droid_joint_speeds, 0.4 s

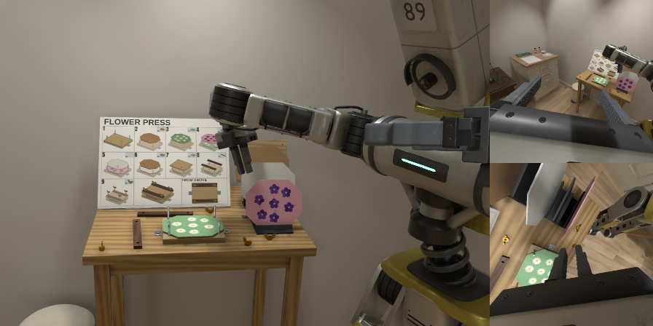R joints 102 21 91 99 61 95 35, 156 -535 185, -17 34 -93, -40 83 38, 17. L joints 56 44 4 108 -68 86 -26, 410 202 473, 32 -93 -20, -94 -29 -20, 110. Torso joints 399. Base. Camera 787 512 576, -49 -82 -29, -86 50 5

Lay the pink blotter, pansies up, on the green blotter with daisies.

[0.41, 0.55, -0.32, 0.47, 0.41, 0.12, 0.11, 0.85, 0.00, 0.00, 0.00, 0.00, 0.00, 0.00, 0.00, 0.00, 0.000, 0.000, 0.000, 0.000]
